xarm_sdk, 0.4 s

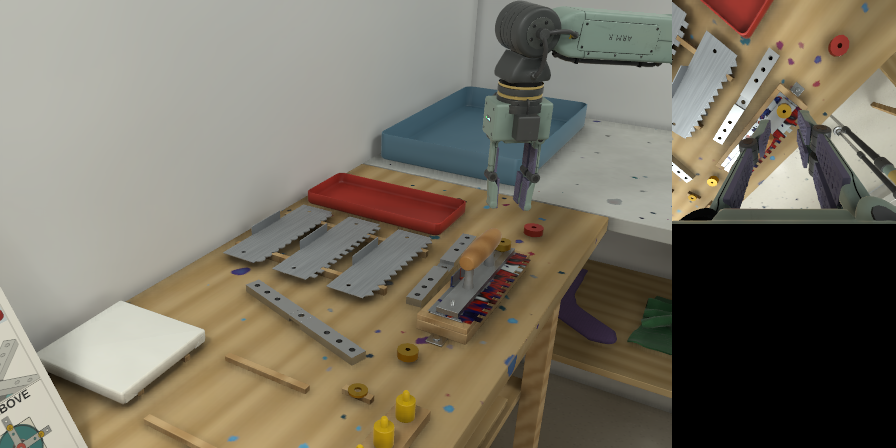R 590 11 949, 0 0 -100, -61 -79 -1, 34. Base. Camera 67 890 1366, 65 -63 -43, -70 -71 0
arm.set_servo_cartesian([590.4, 11.4, 949.0, -179.7, 0.1, -37.5])
arm.set_gripper_position(240)
base.move(0.0, 0.0, 0.0)

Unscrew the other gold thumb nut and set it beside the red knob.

arm.set_servo_cartesian([589.6, 10.8, 913.4, -179.8, 0.0, -68.8])
base.move(-0.2, 0.0, 0.0)
